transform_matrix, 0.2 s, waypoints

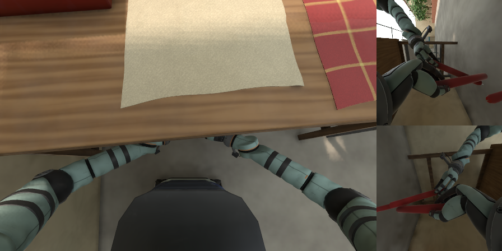R 471 -82 333, 64 28 -72, -9 95 29, 16, tips 15 25 105, 17 55 105, 2 53 104. L 477 11 325, 65 -30 -70, 17 95 -25, 16, tips 16 -23 104, 17 -51 105, 3 -52 105. Base. Head 0 46. Camera 325 0 1014, 23 0 -97, 0 -100 0
right matrix: -0.767 -0.088 0.635 0.471 0.122 0.952 0.279 -0.082 -0.630 0.292 -0.720 0.333; gripper: 0.016; thumb: 0.015 0.025 0.105; index: 0.017 0.055 0.105; middle: 0.002 0.053 0.104
left matrix: -0.743 0.172 0.647 0.477 -0.043 0.952 -0.303 0.011 -0.668 -0.253 -0.700 0.325; gripper: 0.016; thumb: 0.016 -0.023 0.104; index: 0.017 -0.051 0.105; middle: 0.003 -0.052 0.105
base: 0.000 0.000 0.000
head: 0.001 0.799

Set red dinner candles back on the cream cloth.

right matrix: -0.763 -0.091 0.641 0.475 0.122 0.952 0.280 -0.082 -0.635 0.291 -0.715 0.334; gripper: 0.001; thumb: 0.014 0.037 0.101; index: 0.017 0.046 0.102; middle: 0.003 0.048 0.102
left matrix: -0.738 0.174 0.652 0.482 -0.043 0.952 -0.303 0.011 -0.673 -0.251 -0.695 0.326; gripper: 0.001; thumb: 0.016 -0.037 0.100; index: 0.017 -0.044 0.102; middle: 0.004 -0.044 0.102
